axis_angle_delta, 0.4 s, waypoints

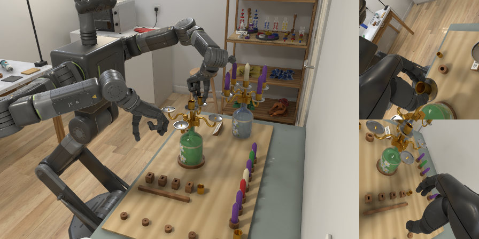R 400 -283 1054, 0 -1 -100, 64 77 -1, 64, tips 15 7 125, 24 86 126, 6 86 126, -10 41 66, -21 39 60. L 454 93 1028, 0 -5 -100, 83 -56 3, 23, tips 14 -23 124, 23 -61 125, 7 -60 125, -10 -43 56, -22 -42 51. Base. Camera 805 -1046 1571, -32 82 -48, 93 36 -2

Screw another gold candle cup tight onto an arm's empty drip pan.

right position: 0.0 0.0 0.0; gripper: 6.5; thumb: 0.0 0.0 0.0; index: 0.0 0.0 0.0; middle: 0.0 0.0 0.0; ring: 0.0 0.0 0.0; little: 0.0 0.0 0.0
left position: 0.1 -0.1 0.0; rotation: -0.01 0.05 1.00 33.0; gripper: 3.7; thumb: 0.1 0.6 0.0; index: 0.0 -1.1 0.0; middle: 0.0 -1.2 0.0; ring: 0.0 0.0 0.3; little: 0.1 0.1 0.1
base: 0.0 0.0 0.0
